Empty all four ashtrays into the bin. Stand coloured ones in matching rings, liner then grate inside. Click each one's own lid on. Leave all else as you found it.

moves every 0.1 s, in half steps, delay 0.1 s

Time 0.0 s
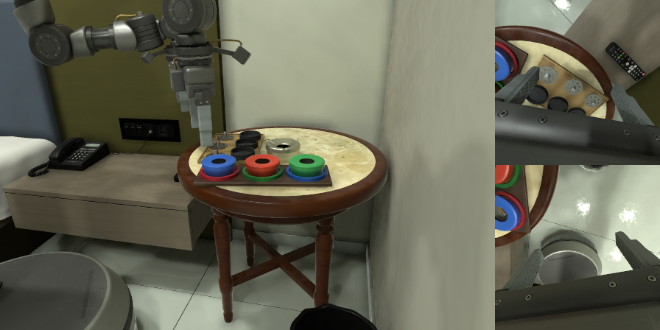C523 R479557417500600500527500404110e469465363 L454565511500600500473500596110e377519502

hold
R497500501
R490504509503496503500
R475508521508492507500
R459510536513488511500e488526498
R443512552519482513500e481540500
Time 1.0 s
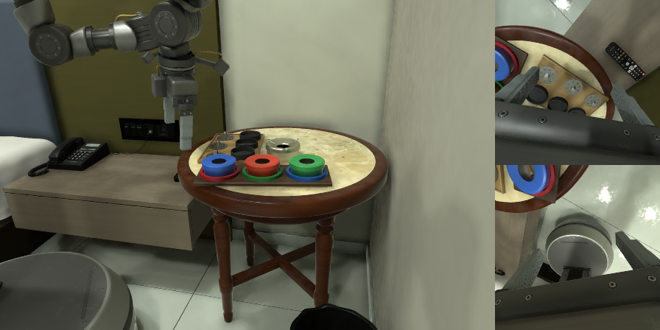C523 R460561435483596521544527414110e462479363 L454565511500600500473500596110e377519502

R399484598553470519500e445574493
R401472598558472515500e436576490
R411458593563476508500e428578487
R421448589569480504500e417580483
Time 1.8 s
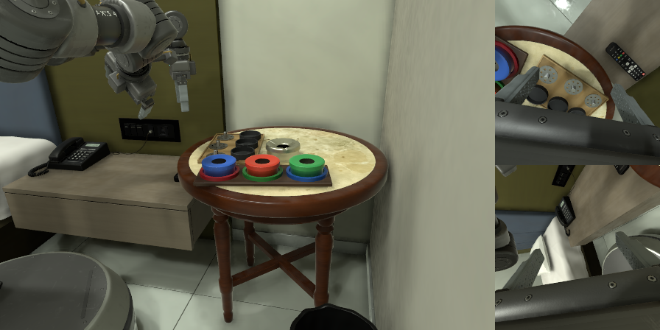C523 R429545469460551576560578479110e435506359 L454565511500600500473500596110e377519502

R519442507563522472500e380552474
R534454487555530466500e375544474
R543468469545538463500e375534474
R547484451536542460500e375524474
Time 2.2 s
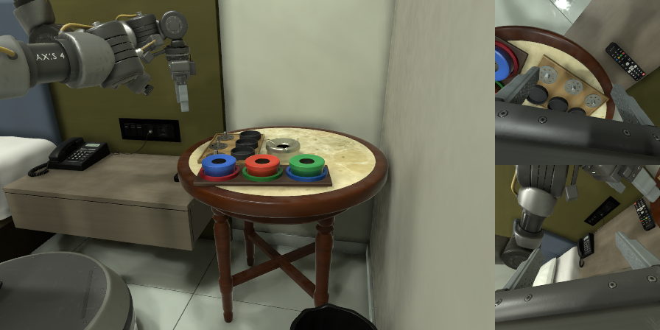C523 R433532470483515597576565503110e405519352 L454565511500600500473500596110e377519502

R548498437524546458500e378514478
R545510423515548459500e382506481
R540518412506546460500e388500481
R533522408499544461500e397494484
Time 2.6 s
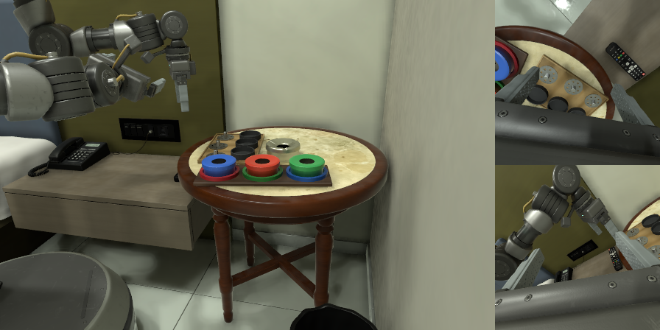C523 R442533456517500599590540485110e381520347 L454565511500600500473500596110e377519502

R528526406491542465500e405488485
R521528407488538468500e417486487
R513524416486532474500e429484489
R507520426487526478500e441486492
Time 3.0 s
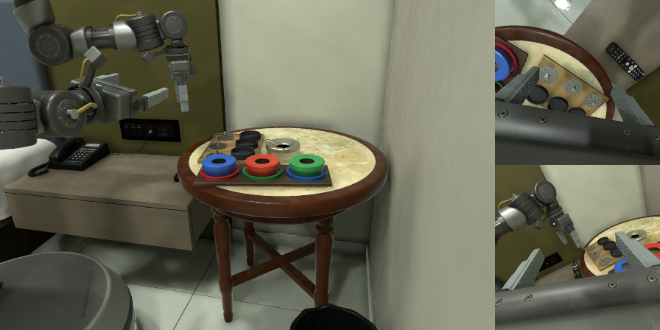C523 R448538436544498590589515457110e364518344 L454565511500600500473500596110e377519502

R504516442487520483500e455486495
R501512456490516488500e468490495
R501506473494510494500e480494497
R500504487
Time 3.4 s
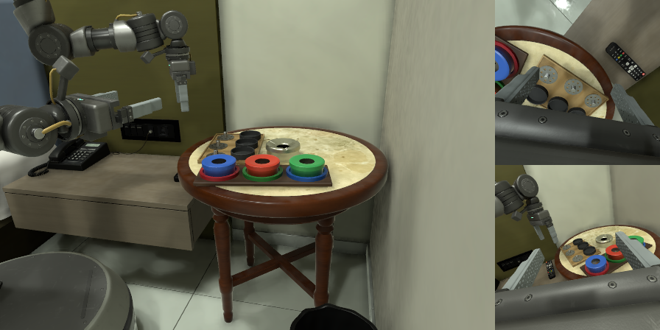C523 R448541425556500583583501444110e356515343 L454565511500600500473500596110e377519502

hold
R500500500500500500500
hold
R499500502
L500500500500502500500
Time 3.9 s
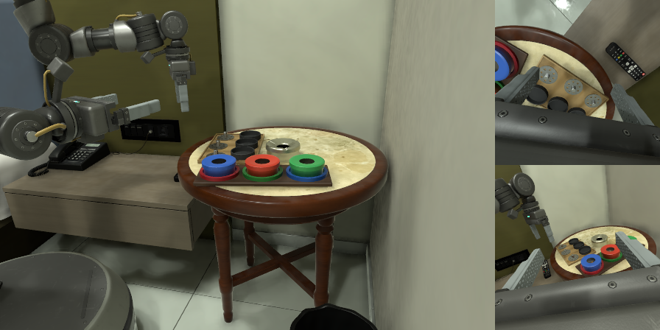C523 R449541424556500583583500444110e356515343 L454565511500600500473500596110e377519502

L500498500501506498500
L502496501501514498500
L501496503501524496500
L503494503502534494500
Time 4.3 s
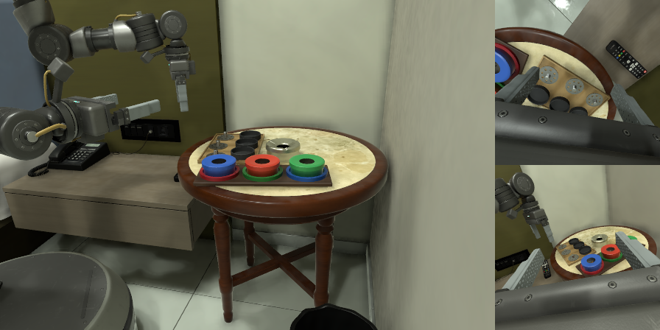C523 R448541424556500583583500444110e356515343 L454565511501600500478500598110e377519502

L503492503505542493500
L505490504506552494500
L505488504507560492500
L505486504508566490500e486504503
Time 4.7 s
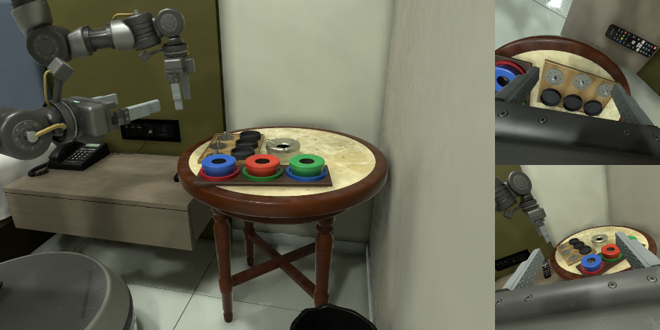C523 R448541424556500583583500444110e356515343 L455563512506600503513496599110e375519501

L505486504512574491500
L505484504514578490500
L505482504516582491500
L506480502520588492500e482504502
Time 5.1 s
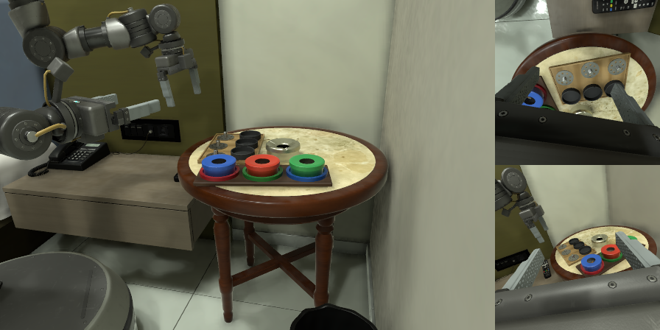C523 R448541424556500583583500444110e356515343 L456559513516599505562486577110e372520501

L506478502522590491500e483504507
L504476501524592492500e479504505
L501476503526590492500
L502476501530590494500
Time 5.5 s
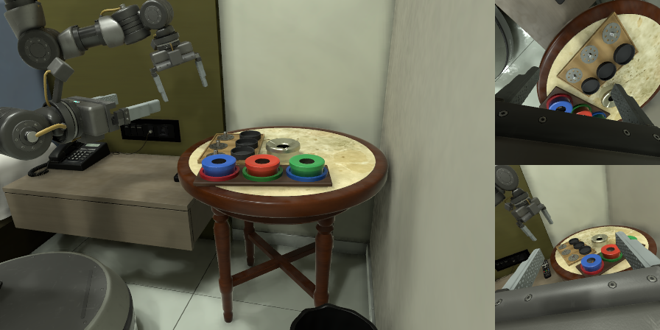C523 R448541424556500583583500444110e356515343 L457555513526596508594473520110e368521502

L503476499532586494500
L501476498532584494500e480504501
L499478497532582494500e478504501
L497478497532576494500e481504500
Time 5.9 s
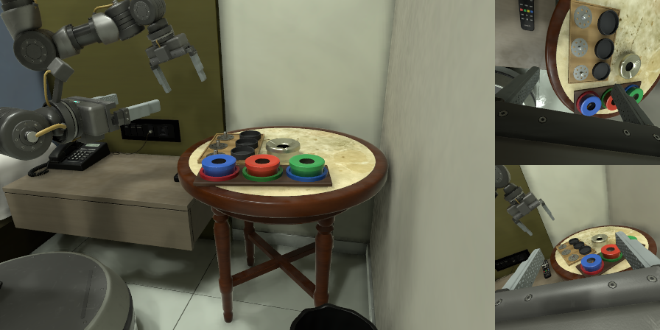C523 R449541424556500583583500444110e356515343 L457550513536593510585472455110e364522502

L499480497531570496500e485502501
L498482499530564498500
L499482497529556498500
L497484497525548496500
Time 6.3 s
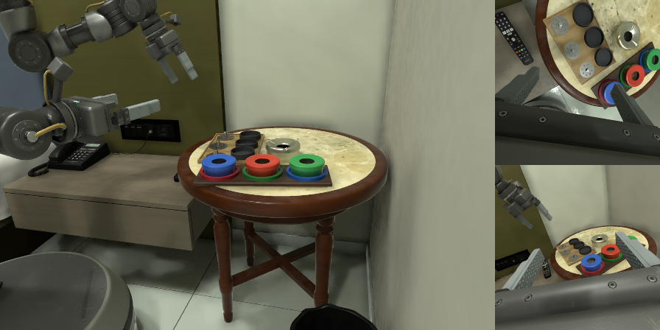C523 R449541424556500583583500444110e356515343 L457545513543589511551485415110e362522503

L497488497520540497500
L497492497515532499500e491502497
L499494497513522500500
L498496499508514501500
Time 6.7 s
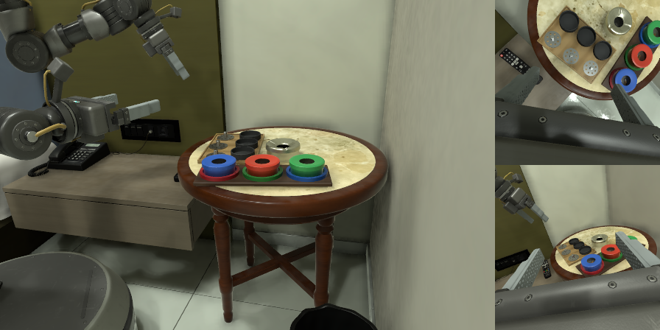C523 R448541424556500583583500444110e356515343 L456543512548587511526498404110e360522503

hold
hold
hold
B500500496
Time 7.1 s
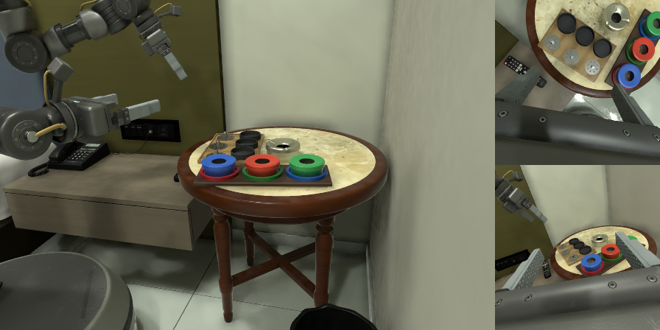C523 R448541424556500583583500444110e356515343 L456543512548587511522500402110e360523503

B500500485
B500500471
R499500497 L501498496 B500500458
B500500447
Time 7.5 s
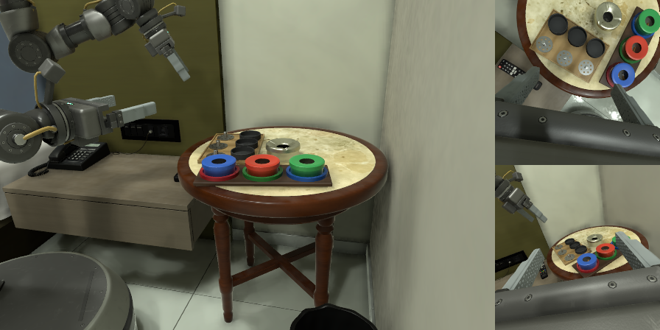C523 R448541416562500578578500438110e349515343 L462543503549587507515500401110e365523501

L502498499501502498500 B500500438
R500500498 B500500430
L500500500500500500500 B500500427
B500500425
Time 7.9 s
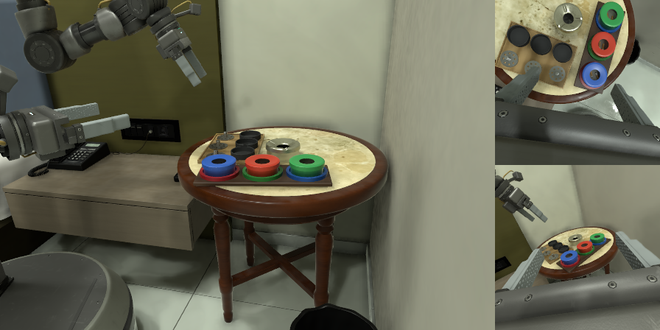C523 R443541396577500564564500423110e332515344 L475543478550587497494500400110e380522496

L500500498 B500500427
B500500429
B500500435
B500500442
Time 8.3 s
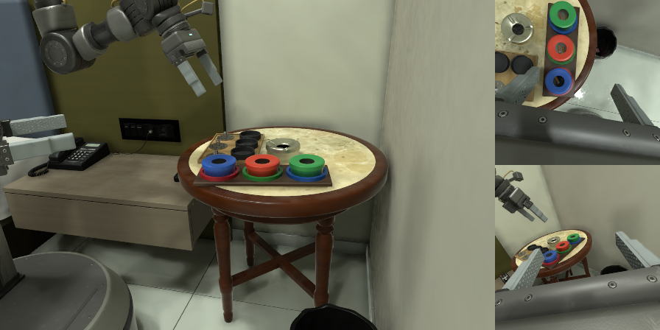C523 R434541377589500546546500411110e314515349 L482543450548587487473500404110e393522488

B500500452
L498500502 B500500465
B500500478
R500498502
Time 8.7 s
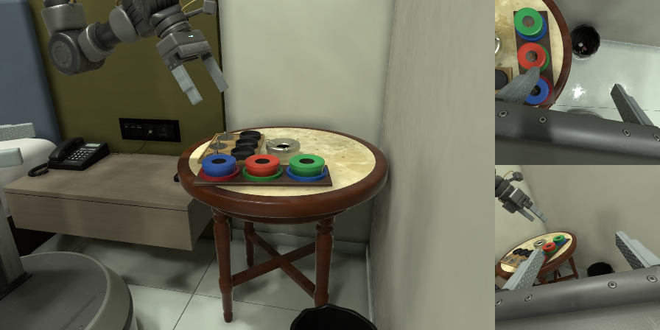C523 R427541367593500536536500407110e305515354 L484543435546587481462500407110e399523483

R503500503 L501500502 B506500499
B517500501
R504502499 B529500500
B539500500
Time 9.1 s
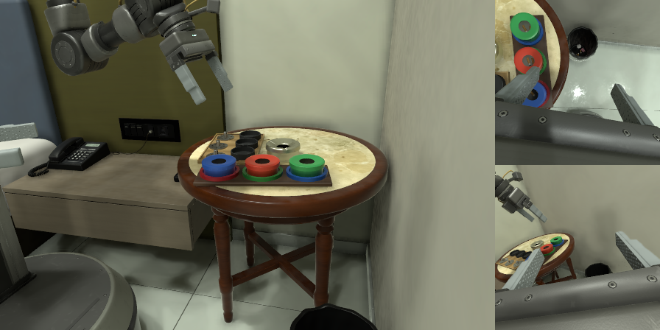C523 R433541365594500535535500406110e311515352 L489542433546587481462500408110e406523480

B548500500
B555500500
B561500500
B565500499
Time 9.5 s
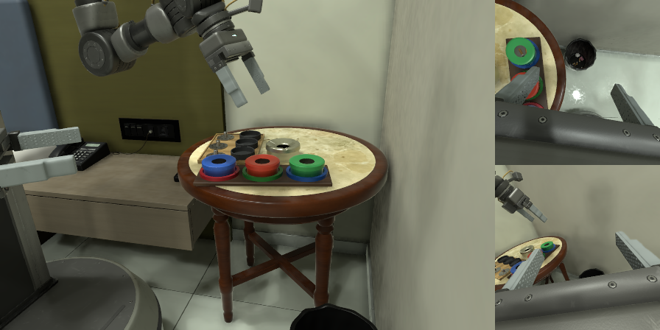C523 R455541357594500535535500406110e333515344 L512542425546587481462500408110e428523473

B566500499
B565500499
B561500500
B555500500
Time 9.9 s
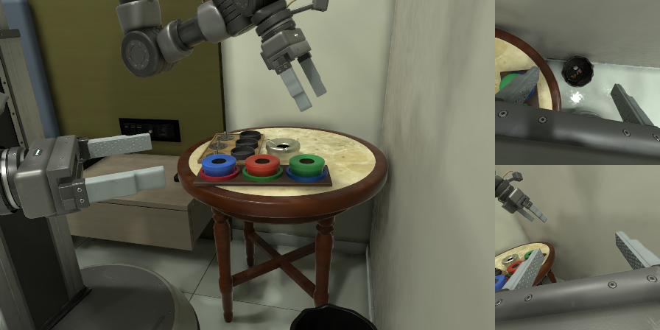C523 R482541348594500535535500406110e359515335 L539543415546587481462500408110e454523463

B547500500
B538500499
B527500499
B516500500
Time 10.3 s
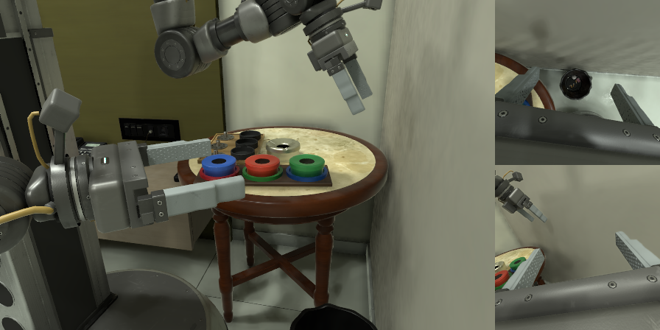C523 R498542342594500535535500406110e375515329 L555543409546587481461500408110e470523457

B506500502
B500500509
B499500520
L501500502 B500500533
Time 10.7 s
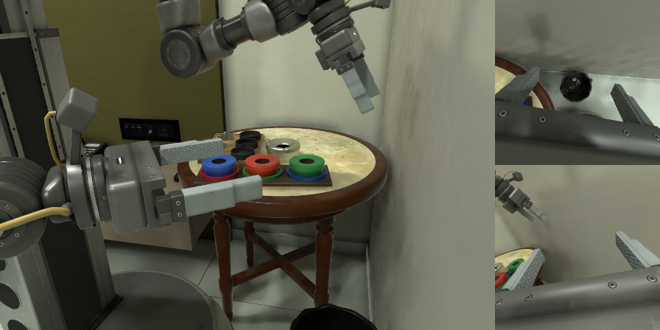C523 R500541344593500538538500407110e378515327 L555542412547587482464500407110e470523458

R502500501 L503502503 B500500543
B500500553
R500498502 L498498502 B500500561
L498498502500498500500 B500500568
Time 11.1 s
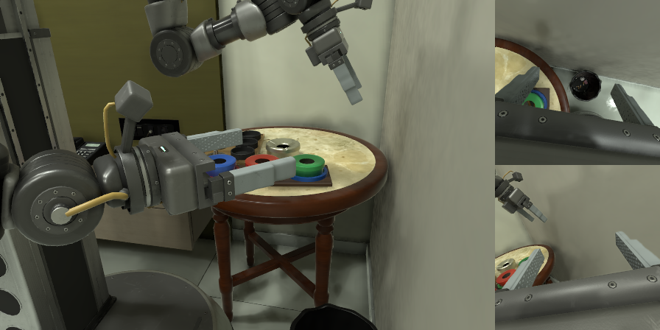C523 R509541357586500551551500414110e391515322 L553543433549587489479500402110e461523465

B500500574
B500500576
R500500502 B500500578
L498500500 B500500578
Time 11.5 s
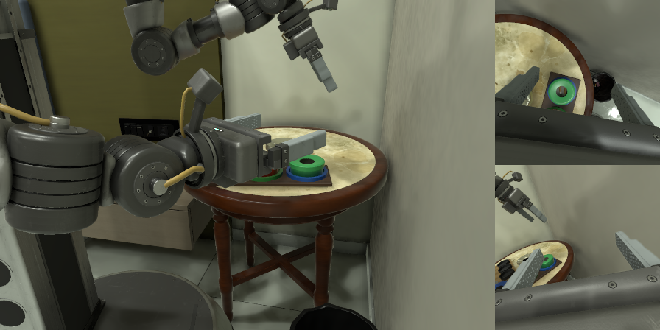C523 R517541378572500569569500428110e410515318 L543543463550587501502500400110e446523473

B500500575
B500500571
B500500565
B500500558
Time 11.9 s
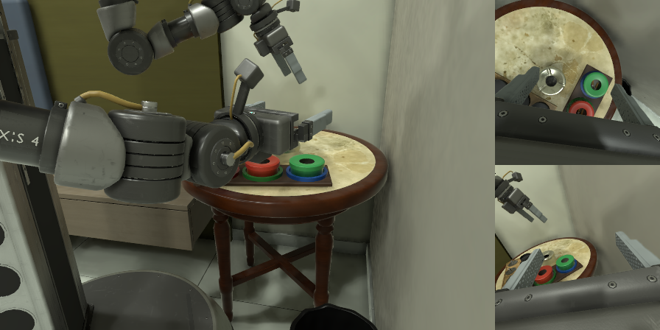C523 R521541400555500583583500445110e429515318 L527543488548587512524500403110e431523477

L501498498 B500500549
R501500498 B500500538
B500500527
L501500498 B500500516
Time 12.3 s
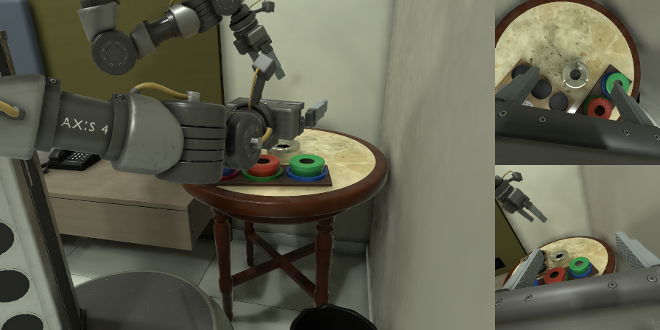C523 R520541412545500589589500455110e440515319 L516543500546587518535500406110e422523478

R499500497 L503500499500502500500
hold
L501500498
hold
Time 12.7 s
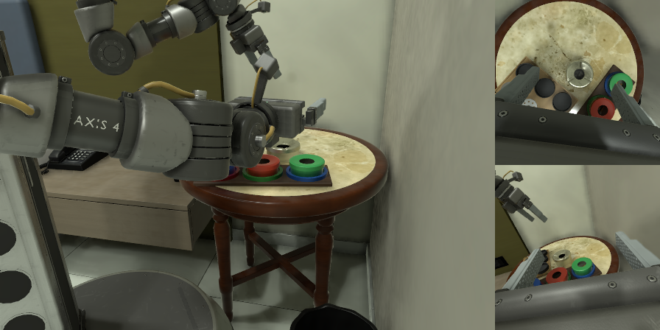C523 R520541413544500590590500456110e440515319 L515543501546587518536500407110e421523477

hold
hold
R500508500e500508500 L500508500e500508500
R500522500e500522500 L500522500e500522500
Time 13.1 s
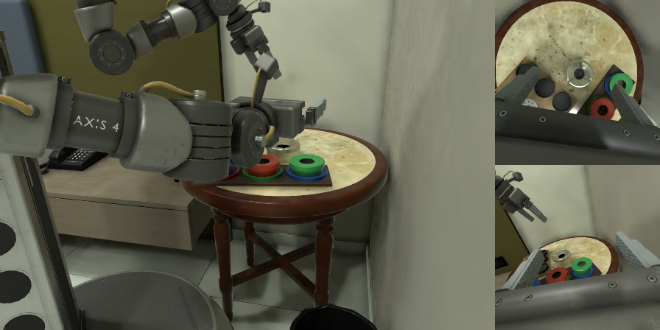C523 R520542413544500590590500456110e440516319 L516543501546587518536500407110e421523478

R500538500e500536500 L500538500e499536502
R500550500e502544501 L500550500e495542509
R500552500e504546502 L500554500e492544514
R500548500e502544501 L501548498e496544507
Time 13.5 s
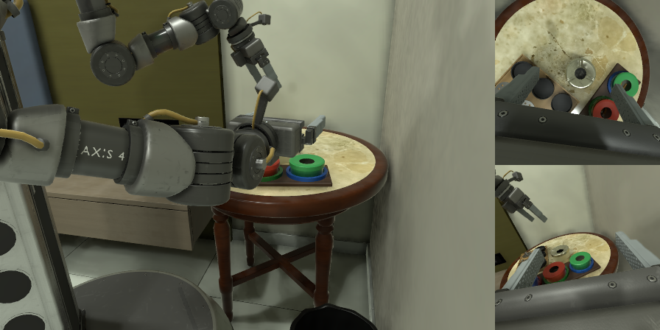C523 R520550413544500590590500456110e441522320 L515552501546587518536500407110e421529479

R500542500e500542500 L500542500e501542498
R500536500e498542499 L500534500e506542489
R500522500e496534498 L500522500e510536481
Le508518486
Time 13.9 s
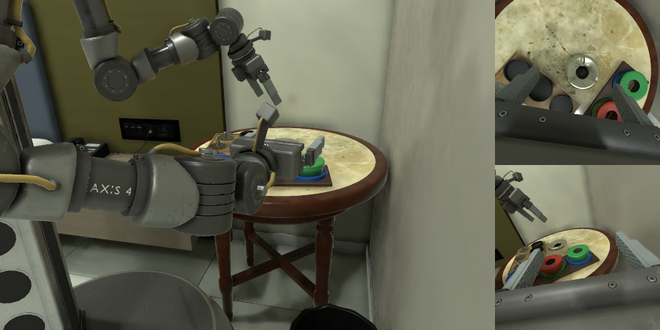C523 R520559413544500590590500456110e441531320 L515560501546587518536500407110e421538479

hold
hold
hold
hold
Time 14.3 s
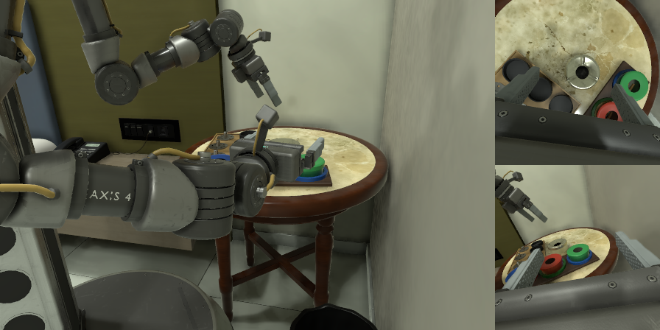C523 R520559413544500590590500456110e440533319 L516560501546587518536500407110e422540478

E498492
E492473
E485453
E483446
E487459
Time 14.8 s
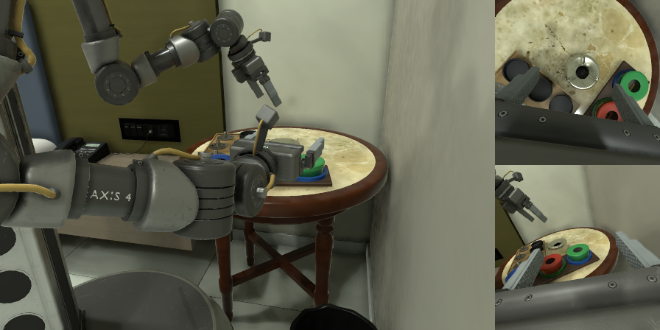C523 R520559413544500590590500456110e440533319 L515560501546587518536500407110e422540478

hold
hold
hold
hold
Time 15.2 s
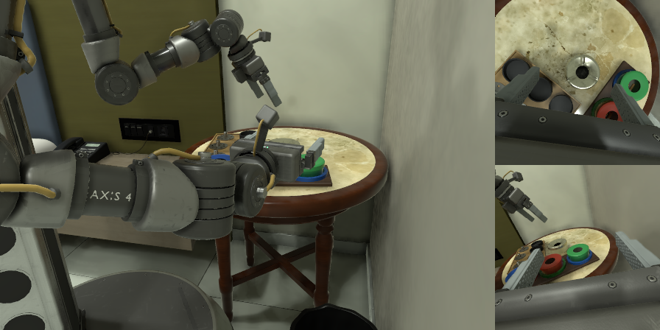C523 R520559413544500590590500456110e440533319 L515560501546587518536500407110e422540478

hold
hold
R502510510500498500500 L505510498
R504522521500496500500 L512524497500498500500
R504536535500494500500 L524548495
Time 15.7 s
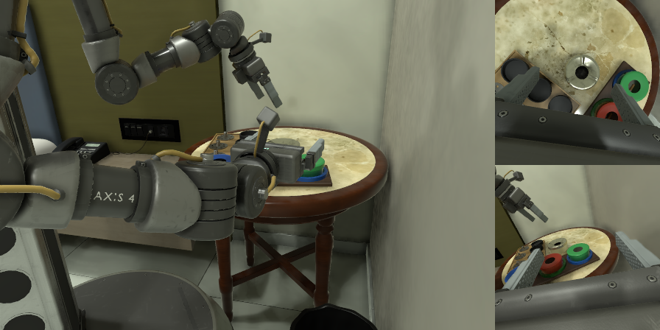C523 R521560414543500590590500457110e441533320 L516562501546587518536500407110e421540479

R506544542500492500500 L534568493500496500500
R507540538500494500500 L536578494500494500500e515472600
R505530528500496500500 L533574495e522476564
R502516514 L525558493498498499500
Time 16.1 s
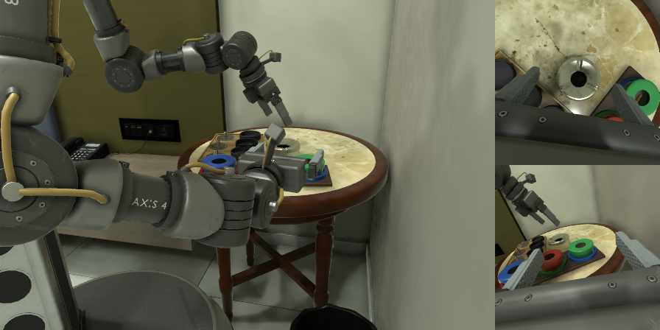C523 R522569423539499592592500461110e450537326 L524578499545587520539501408110e423535503

R500504504498498499500 L516534494498498499500
L508516497
hold
L500500500
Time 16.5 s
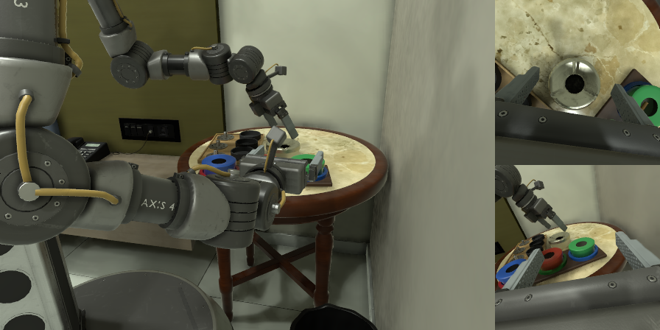C523 R522570423538500593593500462110e450537327 L526582499545587520540500408110e426533505

hold
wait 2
L501510498
L501520498
L500530500501500498500
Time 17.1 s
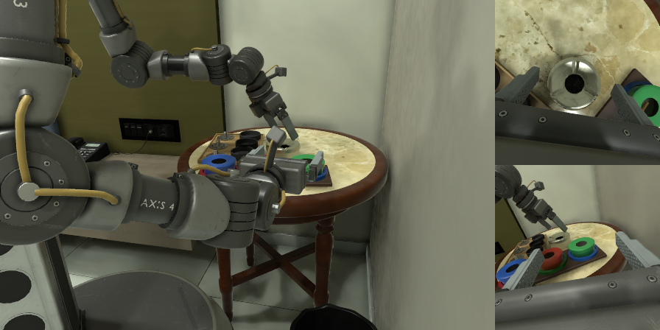C523 R522570423538500592592500462110e450537327 L526584499545587520540500408110e426533505

L500536500
L500534500
L500526500
L500516500
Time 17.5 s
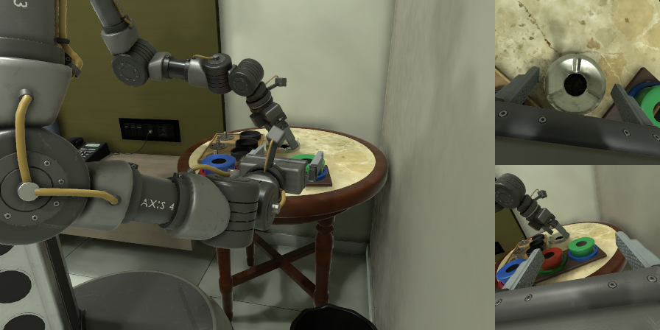C523 R522570423538500592592500462110e450537327 L526591499546587520540500408110e426532507

L500510500
hold
L500502500
hold
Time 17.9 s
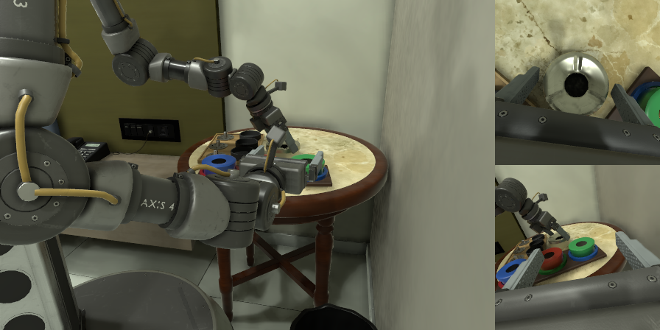C523 R522570423538500592592500462110e450537327 L526593499546587520540500408110e427532507

L500500500500500500460
L500500500500500500460
L500500500500500500460
L500500500500500500460
L500500500500500500490
